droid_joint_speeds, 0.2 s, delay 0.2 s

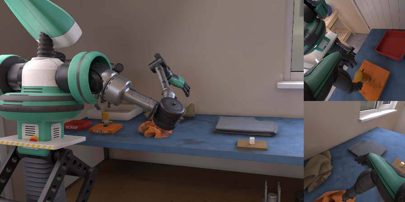R joints 20 60 5 125 35 -88 94, 525 -376 210, 50 28 -82, 50 -87 0, 96, tips 15 -12 123, 21 106 124, 4 106 125, -13 107 122, -28 104 102. L joints 109 0 -112 56 129 -111 -154, 472 10 135, 0 -4 -100, 89 -46 1, 50, tips 15 -15 124, 24 -80 125, 7 -79 125, -10 -40 66, -22 -39 60. Torso joints 236. Base. Camera -859 -788 429, 92 36 -18, 36 -93 -4

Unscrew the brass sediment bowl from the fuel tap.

[0.01, 0.00, -0.01, -0.01, 0.00, 0.00, 0.00, 0.00, 0.000, 0.000, 0.000, 0.000, 0.000, 0.000, 0.000, 0.000, 0.000, 0.000, 0.000, 0.000, 0.000, 0.000, 0.000, -0.13, 0.00, -0.02, -0.02, -0.10, 0.08, -0.02, 0.52, 0.000, 0.019, 0.003, 0.000, 0.000, 0.000, 0.000, -0.008, 0.005, -0.001, 0.000, 0.005, 0.000, 0.000, 0.000, 0.000, 0.000, 0.000, 0.00]
